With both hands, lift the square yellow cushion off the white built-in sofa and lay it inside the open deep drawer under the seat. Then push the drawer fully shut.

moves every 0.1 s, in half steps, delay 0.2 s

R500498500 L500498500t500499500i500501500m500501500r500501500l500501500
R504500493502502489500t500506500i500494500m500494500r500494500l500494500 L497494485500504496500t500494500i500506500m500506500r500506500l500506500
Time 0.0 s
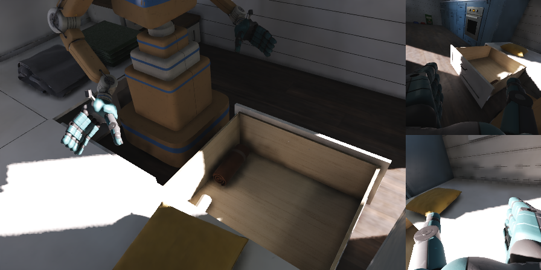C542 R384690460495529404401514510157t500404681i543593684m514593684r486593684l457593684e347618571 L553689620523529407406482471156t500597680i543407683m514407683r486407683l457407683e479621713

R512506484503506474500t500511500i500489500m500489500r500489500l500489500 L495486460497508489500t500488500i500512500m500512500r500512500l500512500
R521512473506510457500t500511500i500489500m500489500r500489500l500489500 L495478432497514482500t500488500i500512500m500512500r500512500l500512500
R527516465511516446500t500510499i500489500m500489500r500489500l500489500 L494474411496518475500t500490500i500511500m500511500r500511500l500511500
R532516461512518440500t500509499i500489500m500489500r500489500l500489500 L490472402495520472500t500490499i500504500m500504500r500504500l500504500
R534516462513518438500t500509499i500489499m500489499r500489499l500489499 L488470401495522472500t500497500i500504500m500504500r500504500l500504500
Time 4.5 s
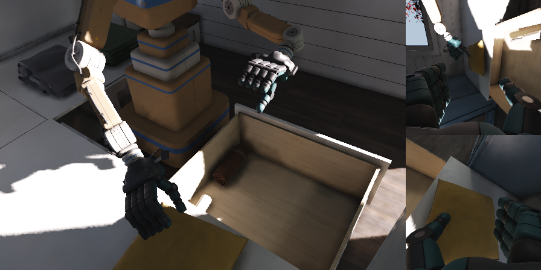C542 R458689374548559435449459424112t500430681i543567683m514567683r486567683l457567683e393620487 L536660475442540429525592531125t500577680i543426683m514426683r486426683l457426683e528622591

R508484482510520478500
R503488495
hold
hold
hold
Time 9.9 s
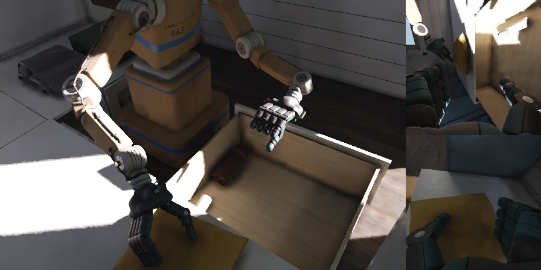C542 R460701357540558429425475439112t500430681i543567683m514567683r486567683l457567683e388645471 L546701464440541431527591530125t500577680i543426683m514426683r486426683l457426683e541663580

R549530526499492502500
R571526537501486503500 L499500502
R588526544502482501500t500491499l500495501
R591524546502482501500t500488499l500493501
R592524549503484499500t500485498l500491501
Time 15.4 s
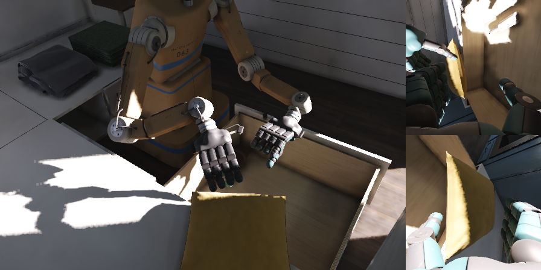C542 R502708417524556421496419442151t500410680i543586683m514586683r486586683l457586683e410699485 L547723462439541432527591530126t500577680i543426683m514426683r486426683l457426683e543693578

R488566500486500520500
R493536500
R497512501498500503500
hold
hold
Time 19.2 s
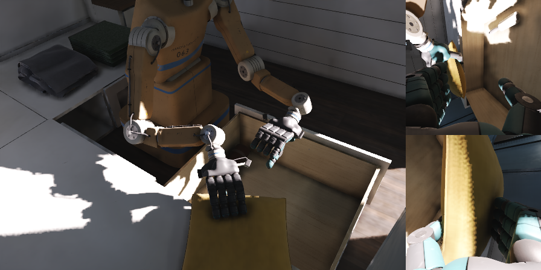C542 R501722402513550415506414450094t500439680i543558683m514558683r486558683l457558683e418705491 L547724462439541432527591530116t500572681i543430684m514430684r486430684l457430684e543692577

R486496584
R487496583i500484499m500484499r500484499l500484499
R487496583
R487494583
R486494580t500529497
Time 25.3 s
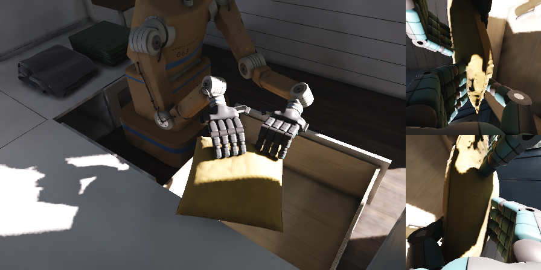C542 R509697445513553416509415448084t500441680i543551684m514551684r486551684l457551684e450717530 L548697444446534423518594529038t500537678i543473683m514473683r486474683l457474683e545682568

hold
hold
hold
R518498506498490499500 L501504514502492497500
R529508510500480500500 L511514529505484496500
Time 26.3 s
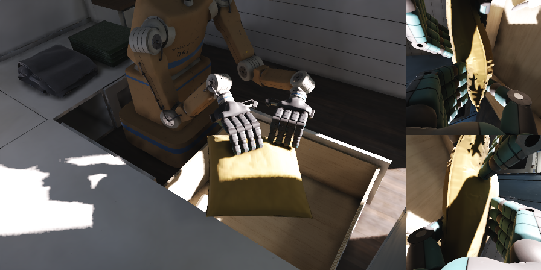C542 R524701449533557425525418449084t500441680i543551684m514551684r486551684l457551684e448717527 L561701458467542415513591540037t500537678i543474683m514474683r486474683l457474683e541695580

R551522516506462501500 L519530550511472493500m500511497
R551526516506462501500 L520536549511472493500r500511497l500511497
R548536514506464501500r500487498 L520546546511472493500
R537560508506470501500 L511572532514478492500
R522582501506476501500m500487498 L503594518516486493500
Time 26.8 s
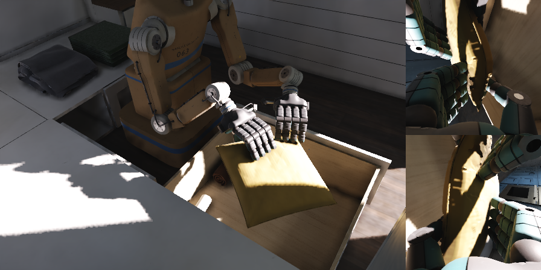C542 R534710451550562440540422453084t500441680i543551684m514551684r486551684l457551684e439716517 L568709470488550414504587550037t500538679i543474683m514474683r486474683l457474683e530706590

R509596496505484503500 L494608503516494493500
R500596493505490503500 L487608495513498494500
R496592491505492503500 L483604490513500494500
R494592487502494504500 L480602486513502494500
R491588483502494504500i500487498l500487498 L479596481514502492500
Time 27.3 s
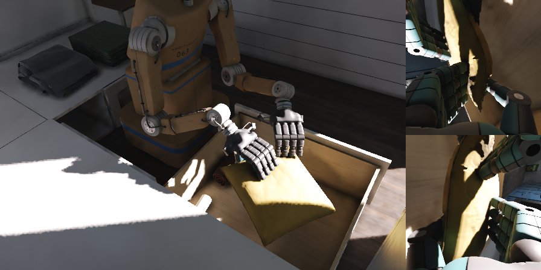C542 R535737449554568450549426453083t500441680i543550684m514550684r486550684l457550684e429717516 L567736470495559419500581559037t500538679i543475683m514475683r486475683l457475683e523708591

R489584482502494504500 L477590480516502493500
R489584482502494504500 L477586480515502495500t500476493
R489584482502496504500 L479584481513502494500
R491576488501496503500 L481576484
R496568491 L485566489507504492500
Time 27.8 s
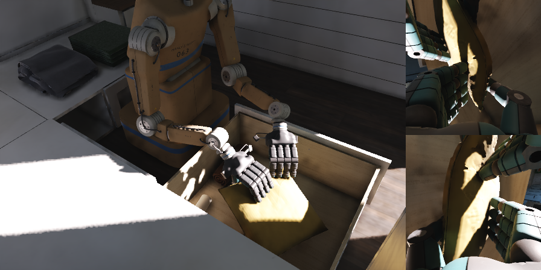C542 R532763444552572454552430451083t500441680i543550684m514550684r486550684l457550683e425716515 L563760465495567426501574567037t500538679i543475683m514475683r486475683l457475683e524705585

R499564497498496503500 L490562494
R501562498498496503500 L491558495
R500556500r500488499 L492550498
R501550503 L491542499i500510498
R501534503 L493524500
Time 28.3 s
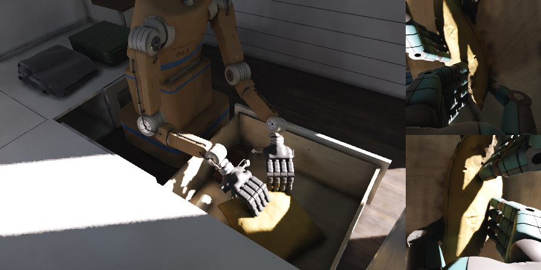C542 R530780442554570453551428452082t500441680i543549683m514549683r486549683l457549683e427716516 L561776463495568427502574568036t500538679i543476682m514476682r486476682l457476682e529700580

Lt500475493m500509498r500509498l500509498
hold
hold
R504506500t500527497i500492500m500492500r500492500l500492500 L495496497t500478494i500505499m500505499r500505499l500505499
R504502500t500509502i500506502m500506502r500506502l500506502 L495492497t500494499i500490501m500490501r500489501l500489501
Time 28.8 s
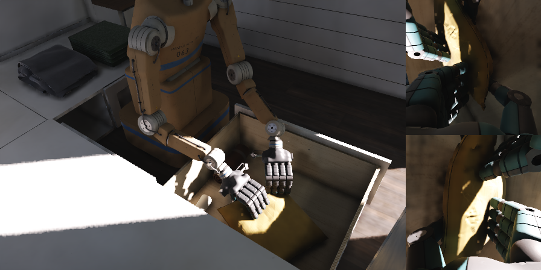C542 R530783442556568452550426454082t500441680i543549683m514549683r486549683l457549683e427717518 L561780464495568426503574567036t500539679i543477682m514477682r486477682l457477682e530699579

Rt500488502i500520501m500520501r500520501l500520501 Lt500513501i500473502m500473502r500473502l500473502
R505502499t500481500i500523500m500523500r500523500l500523500 L494496499t500519500i500475501m500475501r500475501l500475501
R507500500t500481499i500520499m500520499r500520499l500518499 Lt500517500i500473500m500473500r500478500l500478500
R503492499t500483498i500512499m500511499r500510499l500510499 L499490502t500513499i500486499m500484499
R491490508i500504499m500503499 L501486514t500509499i500493499m500492499
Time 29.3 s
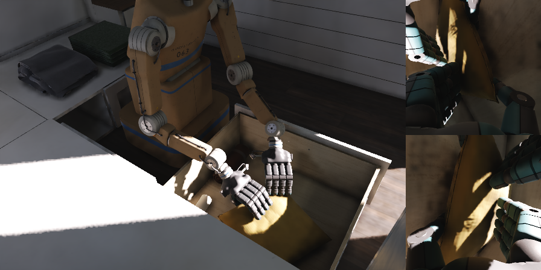C542 R531784442553571454552429452121t500426681i543573684m514573684r486573684l457573684e428717516 L561780463496569427504573568079t500555681i543450684m514450684r486450684l457450684e529699579

R481486517t500495499 L502482529i500498500m500498500
R472478525t500501500i500499500m500499500 L504470541t500504500
R468466528t500503500 L506460550t500502500
R473448523 L507452548t500500501
R482434515t500503500 L505450542t500497500
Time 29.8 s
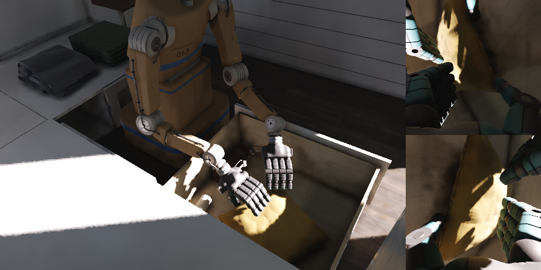C542 R525780446552572454554431452132t500418680i543576683m514576683r486576683l457576683e422717520 L562774471496569428505572569094t500564680i543444683m514444683r486444683l457444683e523706588

R493418508 L504432533t500496500
R499408502t500501500 L503414523t500496500
R504402498498500499500 L500398512
R506402494 L500394512499502502500
R509404492497500498500 L504396525496510502500
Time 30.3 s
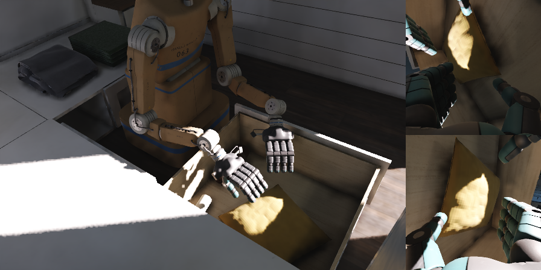C542 R523759448552572454554430452130t500421680i543576683m514576683r486576683l457576683e416715518 L563755479497569428504572569091t500561680i543444683m514444683r486444683l457444683e517710595

R515404486496500495500 L510404547494516503500
R524406482495500493500 L512418567491522504500
R530404476493500492500 L514426580488526505500
R531408474492500493500 L517430586488528505500
R531410474491500492500 L516428588488528505500
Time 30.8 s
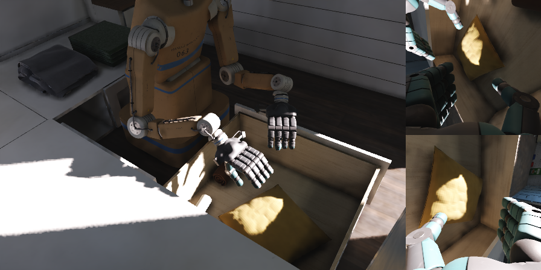C542 R528734444556567452550426455130t500421680i543576683m514576683r486576683l457576683e418712506 L565732493485564425512577563091t500560680i543444683m514444683r486444683l457444683e525713604

R527422477492500493500 L516428588488528505500
R519440483494500494500 L515430585488528505500
R510466490 L515440574491524504500
L511452557493518505500
R500496500 L507472532495510504500
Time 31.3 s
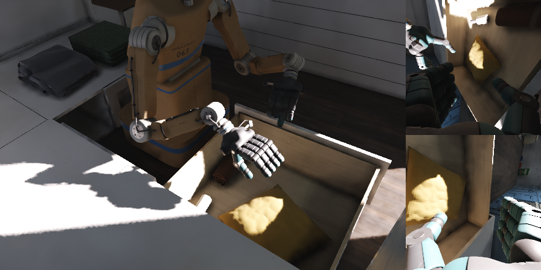C542 R534717439559562448546422459130t500421680i543576683m514576683r486576683l457576683e423708495 L569715515466557425524582551091t500560680i543444683m514444683r486444683l457444683e546710626

L503488511
L502496501500502500500
L500496500
hold
hold
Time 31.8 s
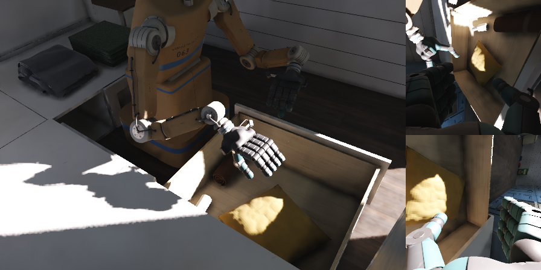C542 R534717439559562448546421459130t500421680i543576683m514576683r486576683l457576683e423708495 L570711519461555426525584549091t500560680i543444683m514444683r486444683l457444683e551708630

R499496502
L500496500
L501498498
hold
hold
hold
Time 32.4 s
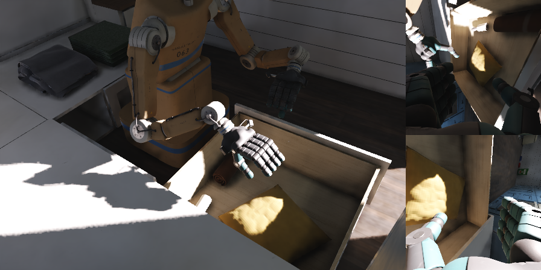C542 R534717439559562448546421459130t500421680i543576683m514576683r486576683l457576683e423708495 L570712519461555426525584549091t500560680i543444683m514444683r486444683l457444683e551708630

R507488492501508494500t500506500i500494500m500494500r500494500l500494500 L513496526500504500500t500495500i500505500m500505500r500505500l500505500
R515480483503516490500 L525496552500508500500
R520472474505524487500i500494500m500494500r500494500l500494500 L537496575499510502500t500495500i500505500m500505500r500505500l500505500
R523468469507530483500t500506500i500494500m500494500r500494500l500494500 L544496588499514502500t500495500i500505500m500505500r500505500l500505500
R523468469507532481500t500506500i500494500m500494500r500494500l500494500 L549500595500514500500t500495500i500505500m500505500r500505500l500505500
R520470470507532481500t500506500i500494500m500494500r500494500l500494500 L548506593500514500500t500495500i500505500m500505500r500505500l500505500
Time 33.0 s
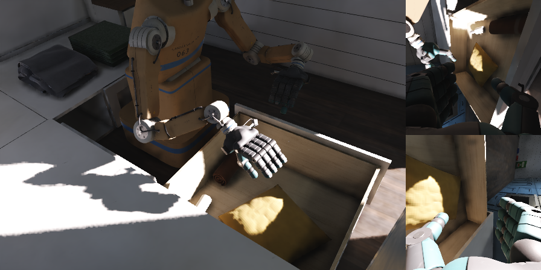C542 R538713434556559443534420451119t500426680i543570683m514570683r486570683l457570683e431709495 L576711530457555428528584547082t500556680i543448684m514448684r486448684l457448684e560701644

R519472472507532481500t500506500i500494500m500494500r500494500l500494500 L541532581500514500500t500495500i500505500m500505500r500505500l500505500
R518474473507534481500t500506500i500494500m500494500r500494500l500494500 L531560566500510500500t500495500i500505500m500505500r500505500l500505500
R518478478507534481500t500506500i500494500m500494500r500494500l500494500 L516584540500506500500t500495500i500505500m500505500r500505500l500505500
R516478481506532482500t500506500i500494500m500494500r500494500l500494500 L504596514t500495500i500505500m500505500r500505500l500505500
R513482482506532482500t500506500i500494500m500494500r500494500l500494500 L496602500t500495500i500505500m500505500r500505500l500505500
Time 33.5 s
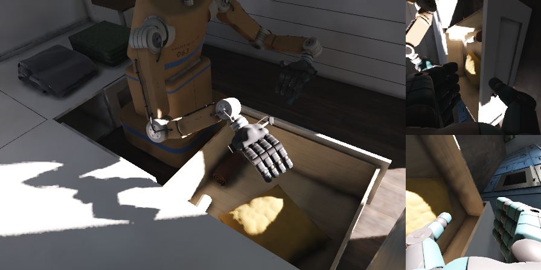C542 R543706426546554430499421439101t500434680i543561683m514561683r486561683l457561683e445709496 L587723552449554433533584543068t500550680i543456684m514456684r486456684l457456684e563695656

R512482484507532481500t500506500i500494500m500494500r500494500l500494500 L494604499t500495500i500505500m500505500r500505500l500505500
R512484486507532481500t500506500i500495500m500495500r500495500l500495500 L497602498t500495500i500505500m500505500r500505500l500505500
R511486488506532482500t500506500i500495500m500495500r500495500l500495500 L495596497t500495500i500505500m500505500r500505500l500505500
R510486490506532482500t500506500i500495500m500495500r500495500l500495500 L488578489t500495500i500505500m500505500r500505500l500505500
R508486491507532481500t500506500i500495500m500495500r500495500l500495500 L481550477t500495500i500505500m500505500r500505500l500505500
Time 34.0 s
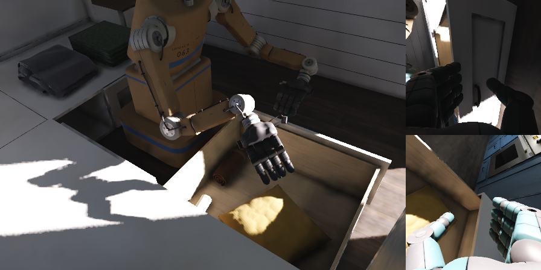C542 R547703422534552422471427438087t500440680i543553683m514553683r486553683l457553683e458707499 L586749552448554433533584542056t500544680i543462684m514462684r486462684l457462684e556703647

R506488490507532481500t500506500i500495500m500495500r500495500l500495500 L473520463t500495500i500505500m500505500r500505500l500505500
R505490491507532481500t500505500i500495500m500495500r500495500l500495500 L465502457t500495500i500505500m500505500r500505500l500505500
R507488492507532481500t500505500i500495500m500495500r500495500l500495500 L462492450503500499500t500495500i500505500m500505500r500505500l500505500
R504490493508532482500t500505500i500495500m500495500r500495500l500495500 L457492447503500502500t500495500i500505500m500505500r500505500l500505500
R504490493507532483500t500505500i500495500m500495500r500495500l500495500 L449488436501500505500t500495500i500504500m500504500r500504500l500504500
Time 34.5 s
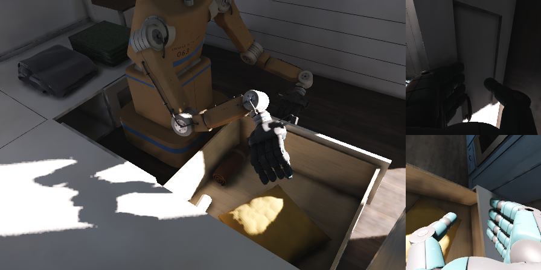C542 R549700419519553417441439447073t500447680i543546683m514546683r486546683l457546683e470703500 L580759543448554434533584543043t500539680i543470684m514470684r486470684l457470684e550708639

R504492493506530482500t500505500i500495500m500495500r500495500l500495500 L443490427501498505500t500495500i500503501m500503501r500503501l500503501
R505492496505526484500t500505500i500495500m500495500r500495500l500495500 L439488423505498507500t500495500i500503501m500503501r500503501l500503501
R501494498505520487500t500505500i500495500m500495500r500495500l500495500 L434488418508500509500t500495500i500503501m500503501r500503501l500503501
R500494500504510493500t500505500i500495500m500495500r500495500l500495500 L431486411507500511500t500495500i500503501m500503501r500503501l500503501
Rt500505500i500495500m500495500r500495500l500495500 L429486408509498512500t500495500i500503501m500503501r500503501l500503501
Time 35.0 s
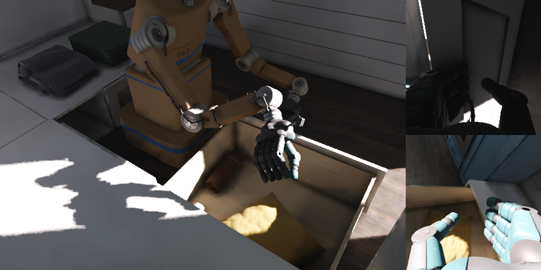C542 R550699417504556417419454464059t500454680i543539683m514539683r486539683l457539683e478698499 L565758525445554437529584547024t500532680i543482682m514482682r486482682l457482682e543711625

R499496502500500500500t500505500i500495500m500495500r500495500l500495500 L429486408509498512500t500495500i500502501m500502501r500502501l500502501
Rt500505500i500495500m500495500r500495500l500495500 L429484408509498512500t500495500i500502501m500502501r500502501l500502501
Rt500505500i500495500m500495500r500495500l500495500 L429484410508498514500t500495500i500502501m500502501r500502501l500502501
Rt500505500i500495500m500495500r500495500l500495500 L429484410508498514500t500495500i500502501m500502501r500502501l500502501
Rt500505500i500495500m500495500r500495500l500495500 L429486410509498512500t500495500i500502501m500502501r500502501l500502501
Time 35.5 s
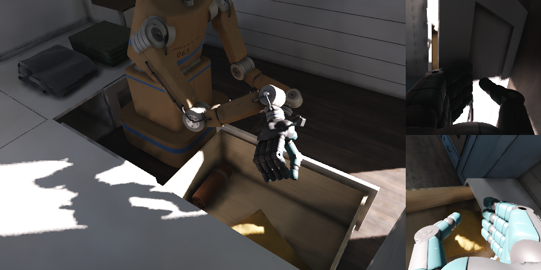C542 R550699417504557418418455465046t500460680i543531683m514531683r486531683l457531683e479697499 L547756502439553441520582553009t500525680i543490682m514490682r486490682l457490682e535710605

Rt500505500i500495500m500495500r500495500l500495500 L429486410509498512500t500495500i500501501m500501501r500501501l500501501
Rt500505500i500495500m500495500r500495500l500495500 L429486410509498512500t500495500
Rt500505500i500495500m500495500r500495500l500495500 L430486413509498512500t500495500
Rt500505500i500495500m500495500r500495500l500495500 L437486422506498510500t500495500
Rt500505500i500496500m500496500r500496500l500496500 L446488434505498507500t500495500
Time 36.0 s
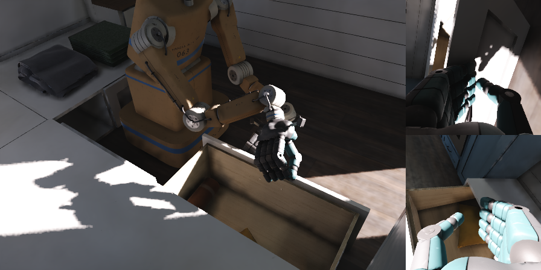C542 R550699417504557418418455465034t500465680i543525683m514525683r486525683l457525683e479697499 L531755481434551445512579560000t500520680i543495682m514495682r486495682l457495682e531702584

Rt500505500i500496500m500496500r500496500l500496500 L459494451t500495500
Rt500505500i500496500m500496500r500496500l500496500 L470494464503498502500t500495500
Rt500505500i500496500m500496500r500496500l500496500 L484494484t500495500
Rt500505500i500496500m500496500r500496500l500496500 L495494497t500495498i500502500m500502500r500502500l500502500
Rt500505500i500496500m500496500r500496500l500496500 Lt500487494i500506498m500506498r500506498l500506498
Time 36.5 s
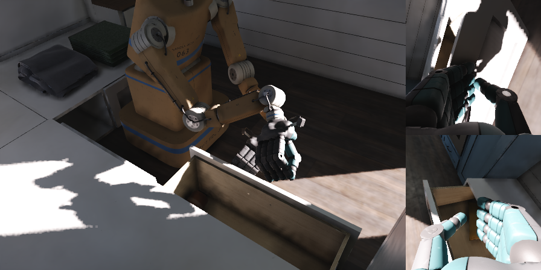C542 R550699417504557418418455465021t500471680i543518683m514518683r486518683l457518683e479697499 L519753466431550447507577563000t500514680i543493683m514493683r486493683l457493683e531694573

Rt500504500i500496500m500496500r500496500l500496500 Lt500479488i500510496m500510496r500510496l500510496
Rt500504500i500496500m500496500r500496500l500496500 Lt500483491i500507497m500507497r500507497l500507497
Rt500504500i500496500m500496500r500496500l500496500 Lt500489495i500504498m500504498r500504498l500504498
Rt500504500i500496500m500496500r500496500l500496500 L508492514t500497498i500497500m500497500r500497500l500497500
Rt500504500i500496500m500496500r500496500l500496500 L524488535t500524504i500479504m500477504r500477504l500479504
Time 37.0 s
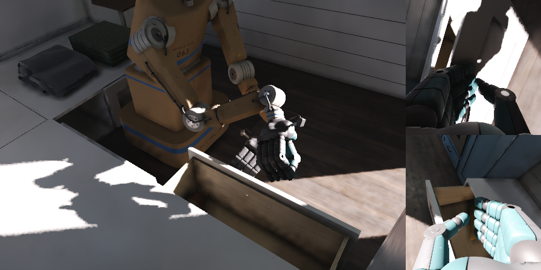C542 R550699417504557418418455465009t500478680i543512683m514512683r486512683l457512683e479697499 L519754466432550447507577563000t500510679i543495683m514495683r486495683l457495683e531694573

R508504509t500504500i500497500m500497500r500497500l500497500 L543486557t500549505i500449504m500446504r500446504l500449504
R525518521t500504500 L555484576t500556503i500444501m500441501r500441501l500444501
R544534535t500504500 L564478586498498499500
R561546547t500504500 L562472592497492494500t500534496i500478496m500475496r500475496l500478496
R568554554t500504500 L558468591494486490500t500520496i500489497m500489497r500489497l500489497
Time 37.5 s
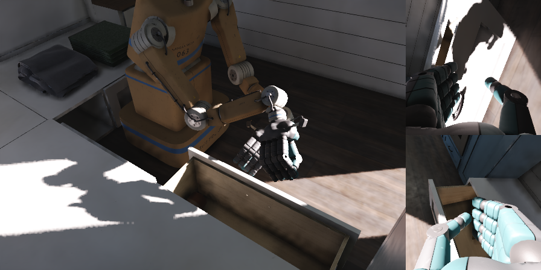C542 R557705422504557418418455465000t500483680i543508683m514508683r486508683l457508683e482698503 L534750484434551445507577563097t500559684i543436686m514436686r486436686l457436686e531703587

R567560555t500504500 L554464589492482486500
R558568548t500504500 L552460590491478483500
R545580538t500499500 L553458591492476482500i500499500m500499500r500499500l500499500
R528590523t500505498i500497499m500497499r500497499l500497499 L552458590492476482500t500502500
R512596511t500514494i500493498m500493498r500493498l500493498 L552458590490476481500
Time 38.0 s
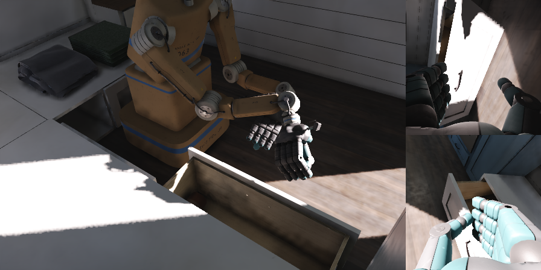C542 R571722433503556417418454466000t500487680i543508683m514508683r486508683l457508683e492695515 L547741505452555431507580560120t500574680i543428683m514428683r486428683l457428683e525715613

R499598502t500522489i500490496m500490496r500490496l500490496 L553460591490476481500
R493598496 L553460588490476481500
R486584485500500500500t500515493i500494498m500494498r500494498l500494498 L548462581492478482500
R474554469t500508496i500497499m500497499r500497499l500497499 L540468567493482484500
R465524457502500501500t500503498i500499499m500500499r500500499l500499499 L526476543494488490500
